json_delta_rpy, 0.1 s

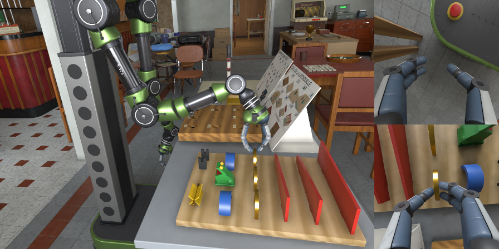R 599 -261 822, -1 -34 -94, -100 5 0, 9, tips 0 -14 145, 12 13 147, -12 13 147. L 126 280 381, 22 -11 -97, -93 -34 -17, 40, tips 0 29 146, 12 -28 147, -12 -28 147. Base. Camera 522 -1084 1284, -18 90 -40, 98 16 -7

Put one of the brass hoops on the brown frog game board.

{"right": {"position": {"x": 0.4, "y": 0.7, "z": -0.6}, "grip": 0.00, "thumb": {"thumb_x": 0.0, "thumb_y": 1.2, "thumb_z": 0.0}, "index": {"index_x": 0.0, "index_y": -2.6, "index_z": 0.1}, "middle": {"middle_x": 0.0, "middle_y": -2.5, "middle_z": 0.1}}, "left": {"grip": 0.32}}
